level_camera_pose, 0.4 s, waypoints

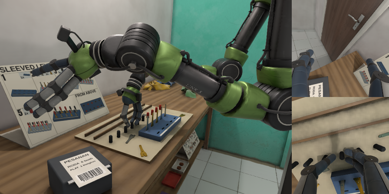R -49 327 777, 0 100 0, 59 0 81, 20, tips 0 -19 145, 12 18 147, -12 19 146. L -229 104 422, -84 50 -19, -39 -32 86, 126, tips 0 75 145, 12 -74 147, -12 -74 147. Base. Camera 364, 1 27 96, 100 -4 0
R488582444500600500559500581020t500500500i500500500m500500500 L443526355416550481461468586126t500500500i500500500m500500500 B500500500

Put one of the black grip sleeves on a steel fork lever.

R488582444500600500559500581009t500506500i500494500m500494500 L443526356
